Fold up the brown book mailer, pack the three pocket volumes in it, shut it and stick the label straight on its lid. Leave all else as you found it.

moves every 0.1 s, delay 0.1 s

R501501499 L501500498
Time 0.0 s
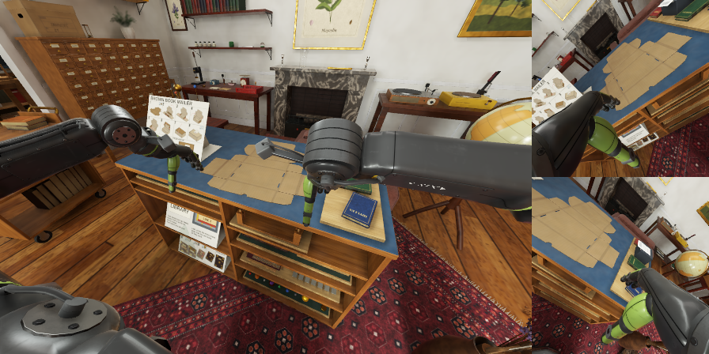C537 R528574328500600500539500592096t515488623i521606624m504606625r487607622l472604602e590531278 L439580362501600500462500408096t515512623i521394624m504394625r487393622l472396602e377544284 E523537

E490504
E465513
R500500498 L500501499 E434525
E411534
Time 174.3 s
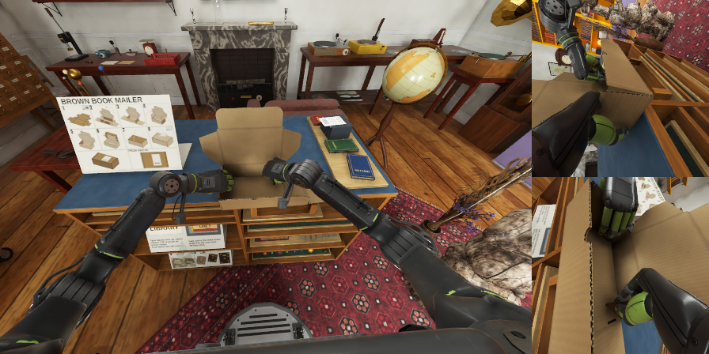C547 R508627369510589545415485550000t509539622i517549625m506545562r490543556l478542551e582605292 L459631362503579561401510493011t516463625i521438624m504435624r487438622l473437609e399609268 E496547

L502511499
L501514498
L501517498
L501520498
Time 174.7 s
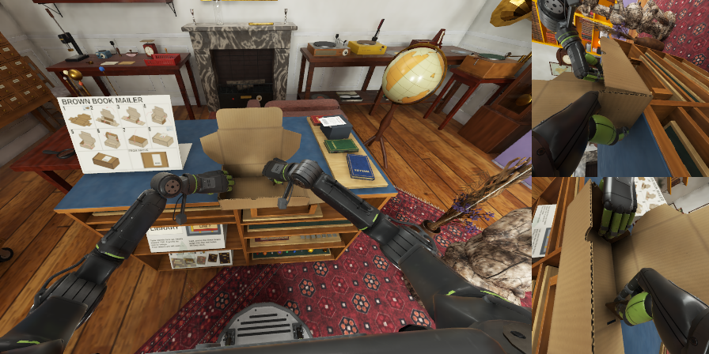C547 R508627369510589545415485550000t509539622i517549625m506545562r490543556l478542551e582605293 L459631362504579561401511492010t515463625i521439624m504435624r487438622l473437609e399609268 E496547

L501523498t501488496
L501525498
hold
L500525499502501501500
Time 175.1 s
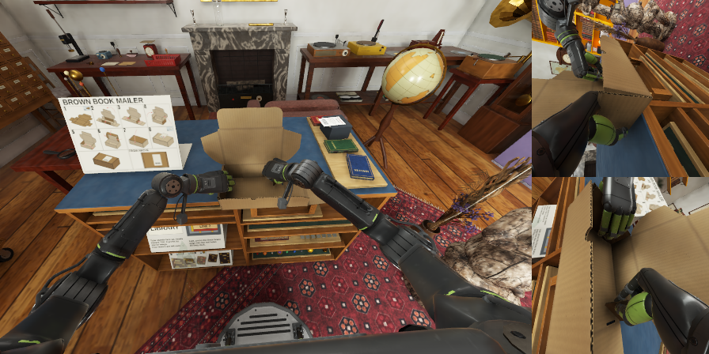C546 R508627369510589545415485550000t510539622i517549625m506545562r490543556l478542551e582605294 L459632363504580560401511492010t513463625i521439624m504435624r487438622l472437609e400609270 E496547

hold
hold
L500523499t503486495i500502500m500501500
L500520499t504477491i500506498m500503499r501503499
L500518499t505471487i500509497m500505498r501504499
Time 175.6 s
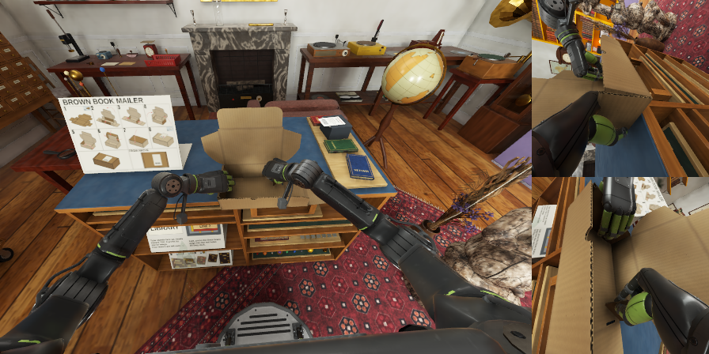C547 R508627369510589545415485550000t510539622i517549625m506545562r490543556l478542551e582605293 L459632363504580559401511491008t513462624i521440624m504437624r487438622l472437609e400609269 E496547

L501516499
Rt513539475 L501514499t505471487i499508497l500502499
L501512499
hold
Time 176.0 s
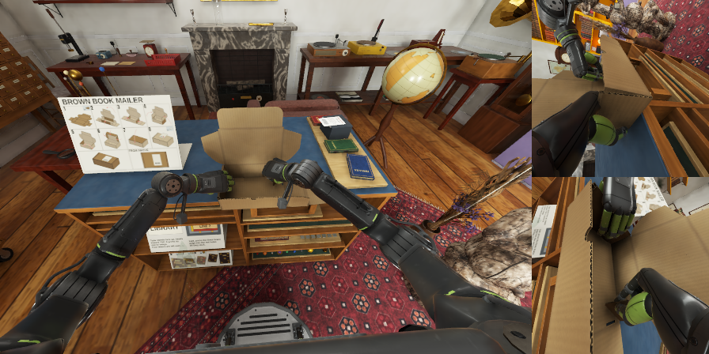C547 R508627369510589545415485550000t509539622i517550625m506545562r490543556l478542551e582605293 L459632362503580559401510491005t514461624i521442623m504439623r488439622l473437609e400609269 E496547

Ll500501500
hold
hold
R500501500500500500500
hold
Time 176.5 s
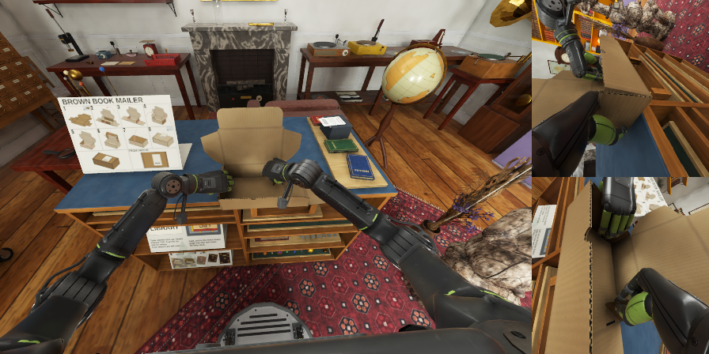C547 R508627369510589545415484550000t509539622i517550625m506545562r490543556l478542551e582605293 L459632362503580560401510491005t514461624i520442623m504439623r488439622l473437609e400609269 E496547

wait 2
Rt512537479i507469482
Rt506518493i503485493
R499503501t500499500i500501500
Rt500497500i500502500
R500502501t501496500i500504500
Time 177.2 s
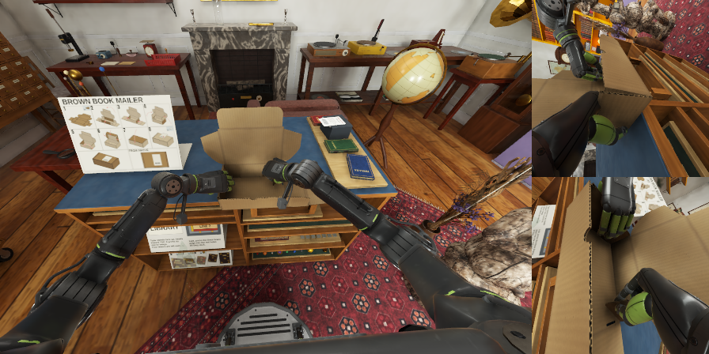C547 R508627369510589545415484550000t509537622i517552625m506545562r490543556l478542551e582606293 L459632362503580560401510491004t514461624i520442623m504439623r488439622l473437609e400609269 E496547

Rt503488500i499515499m500500502r500499502l500499501
Rt505473501i498529499m500499507r500498506l501498505
Ri499524500m500499505r500500505l500499504
Rt503487501i499513500m500500507r500499503l501498504
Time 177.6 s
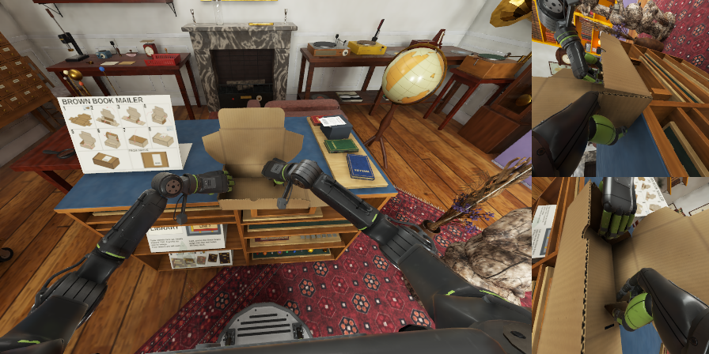C547 R508627369510589545415485550025t513518624i515573625m506544567r490541560l478540554e582606293 L459632362504580560401511492004t514460624i520442623m504439623r488438622l473436609e400609269 E496547

Rt501498501m500500506r500500502l501498503
Rr500500502l501499503
Rr500500502
Rm500500501r500500502
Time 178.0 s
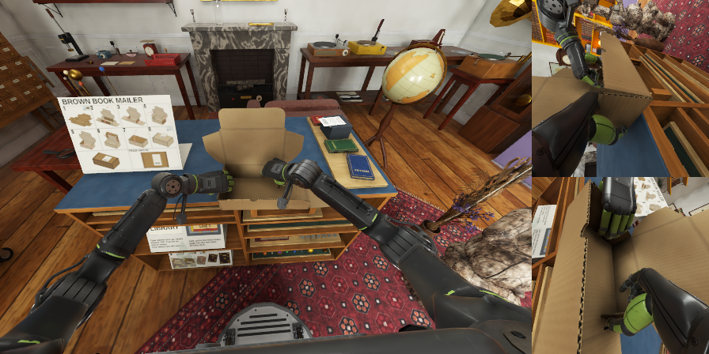C547 R508627369510589545415485550035t514511625i515580625m506543574r490541563l479539558e582605293 L459632362504579561401511493004t513460624i520442623m504439623r488438622l473436609e400609269 E496547

Rr500500502l500500501
R500500500r500500502l500500501
R499491495
R498477488r500499501
R497469483
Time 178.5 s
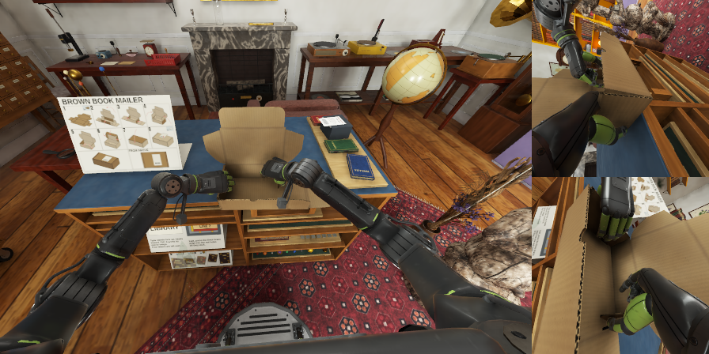C547 R507622367510589545415485550035t514511625i515580625m506543574r490541566l479539559e583605294 L459632362504580560401511493004t513460624i520442623m504439623r488438622l473436609e400609269 E496547

R496468482500500501500
R493475480499502505500
R488482478499505510500t500503500
R484490477500508514500
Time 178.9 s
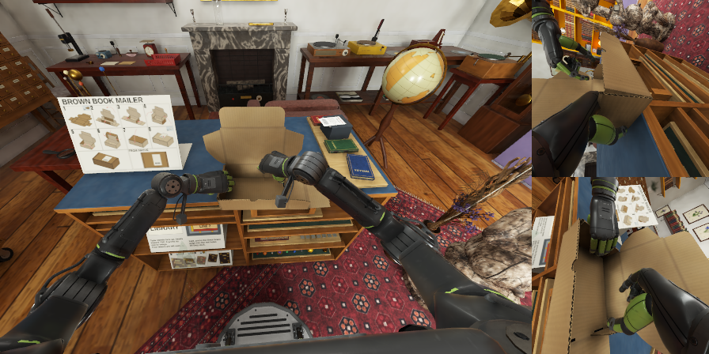C547 R504610358505589544418478553034t514512625i515580625m506543574r490540566l479539559e582605294 L459632362504579561401511493004t513460624i520442623m504439623r488438622l473436609e400609269 E496547

R483496477500509516500
R484498478500508516500
R484498479500508516500
R484499479500509516500
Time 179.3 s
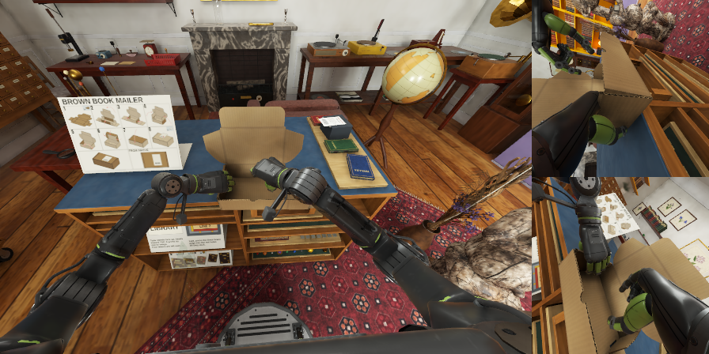C547 R496608349489589545432460562032t515514625i515580625m506543574r490540566l479539559e577614285 L459632362504579561401511493004t513460624i520442623m504439623r488438622l473436609e400609269 E496547

R484499479500509516500
R484501477500508516500
R485506475500508515500
R489516473500506512500
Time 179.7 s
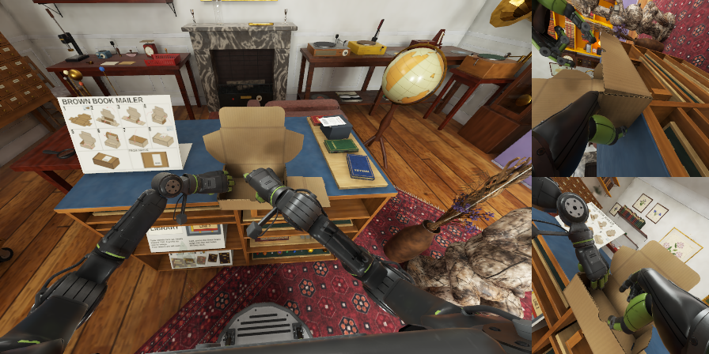C547 R488608339474584548452446569032t515514625i515580625m506543574r490540566l479539559e570624272 L459632362504579561401511493004t513460624i520442623m504439623r488438622l473436609e400609269 E496547

R494526473501504507500
R498533477501502503500
R500534484
R501529497e508501486
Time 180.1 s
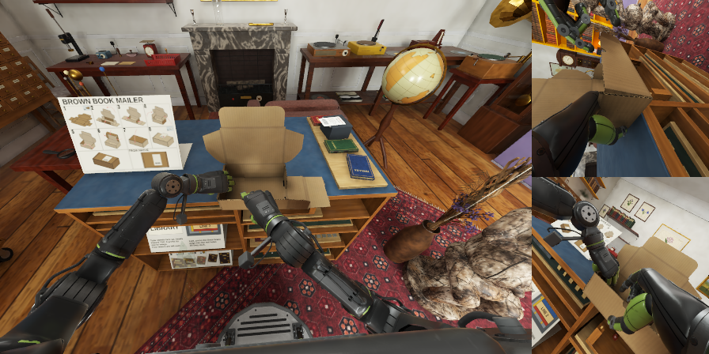C547 R486620329471582550458442570032t515514625i515580625m506543574r490540566l479539559e571629255 L459632363504579561401511493004t513460624i520441623m504439623r488438622l473436609e400609269 E496547

R500522509499500500500
R500513511
hold
R501502502
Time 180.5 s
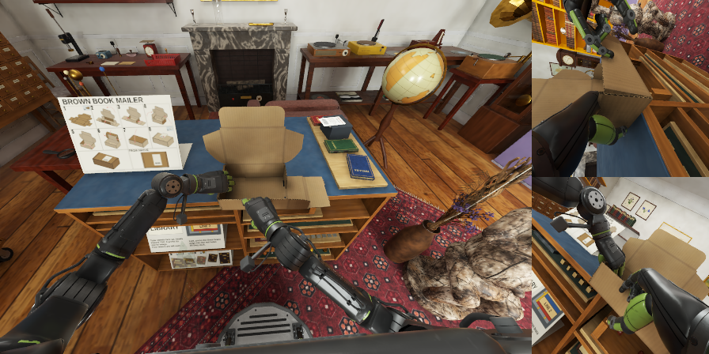C547 R486626331471582549458443570032t515514625i515579625m506543574r490540566l479539559e572629254 L459632362504579561401511493004t513460624i520441623m504439623r488438622l473436609e400609269 E496547

Ri500501501
hold
hold
R500502504 Lt505475488i500507498
R499502506500501500500 Lt505477490i500506498m500501500
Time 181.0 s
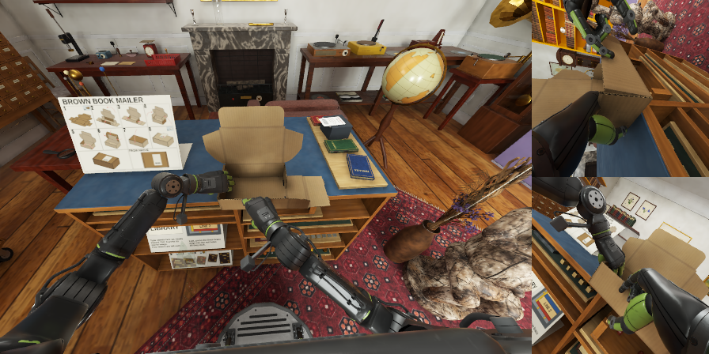C547 R486626331471582549458443570031t514515625i515578626m506543574r490540566l479539559e572629255 L459632363504579561401511493004t513460624i520441623m504439623r488438622l473436609e400609269 E496547

R499501507i500502500 Lt504479491i500505499r500504499l500502500
R499501507500502500500 Lt504480492
R499502507 Lt504481492i500504499m500501500r500503499
R499502507i499504500 Lt504482493
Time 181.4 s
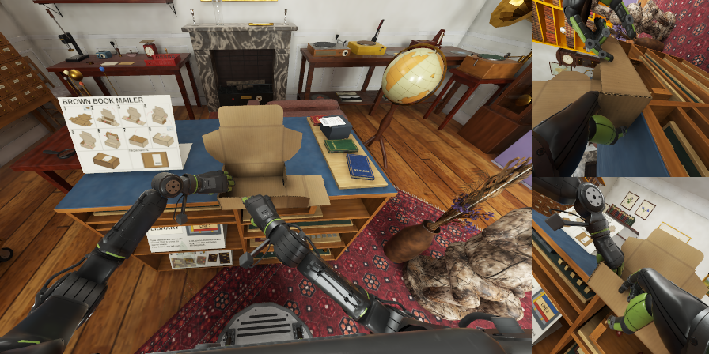C547 R485626334472582550459442571030t514515625i515577626m506543574r490540566l479539559e570629256 L459632363504579561401511492005t513460624i521441624m504438623r488438622l473436609e400609269 E496547

R500502507500501500500i499505500 L501514499
R500503508499502500500i499507500 L502516499m501500500
Ri499508500 L502518498t503482493i500503499
Ri499510500 L502519498
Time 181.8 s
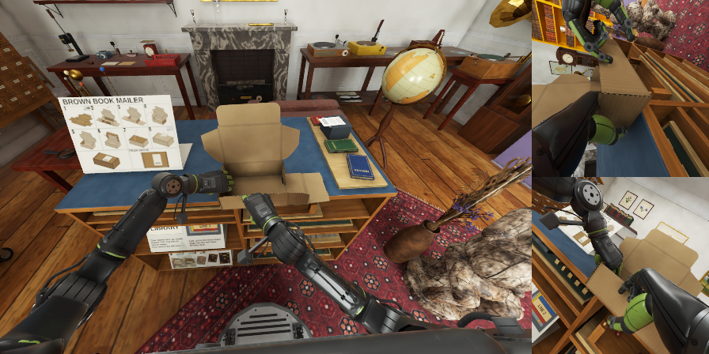C546 R485625336472582550460442571029t514515625i515574625m506543574r490540566l479539559e568629257 L459632363503580560401511491005t514461624i521441624m504439624r488439622l473437609e400609270 E496547

Ri499511500 L502521498
Ri499511500 L502523498
Ri499512500 L502523498
Lt504482493
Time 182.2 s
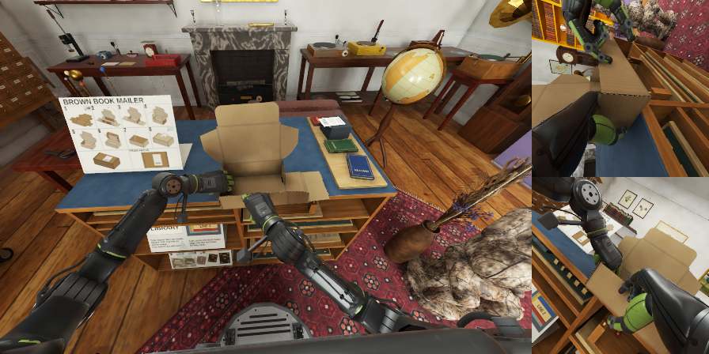C546 R485625336472582551461442571030t514515625i515576625m506543574r490540566l479539559e568629257 L459632364503580560401511491005t513461624i521441624m505439624r488439622l472437609e400609270 E496547

Ri499511500
Ri499511501 Lr500502499
R500503503 Lt503486495i500502499
R501502496i499511500 L503519498t501495499i500501500r500501500
